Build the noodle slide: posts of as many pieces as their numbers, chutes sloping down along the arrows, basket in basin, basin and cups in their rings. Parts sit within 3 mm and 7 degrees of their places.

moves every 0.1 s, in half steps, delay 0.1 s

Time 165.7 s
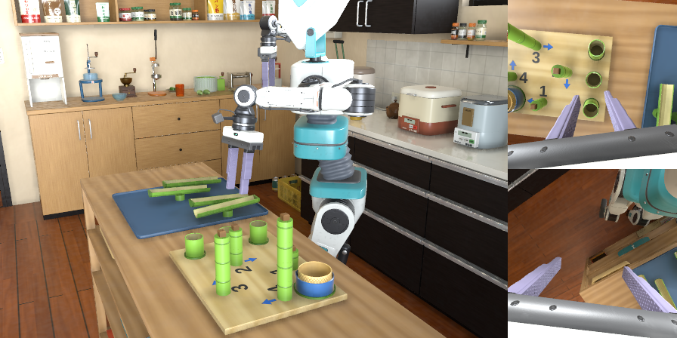C517 R517575792500600500477500403128e568531842 L487621586488599490438501578050e570555580

L477536597505510496500
L479538598505510494500
L480540599505510494500
L483540599506510495500
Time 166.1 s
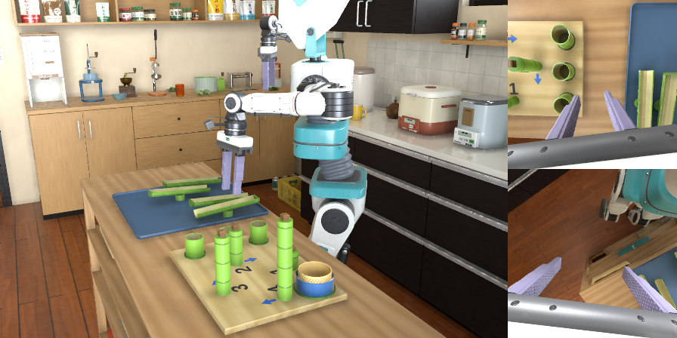C517 R517575792500600500477500403128e568531842 L482629608492599493444501583050e555557577

L486540598506510495500
L486542598504510495500
L487544597504510495500
L489546593505510494500
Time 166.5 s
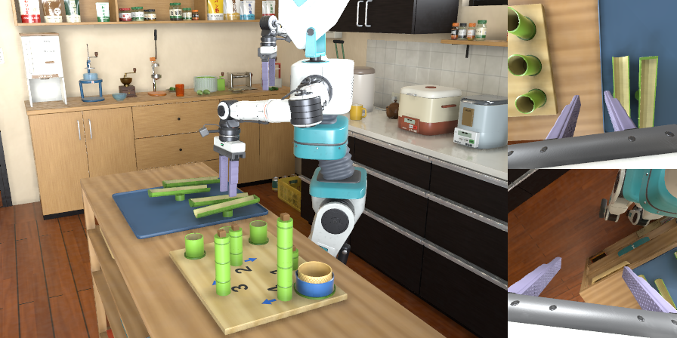C517 R517575792500600500477500403128e568531842 L479638630496600497450501587050e535561577

L491548585505510494500
L494544567
L496538544503504500500
L499522522503504500500
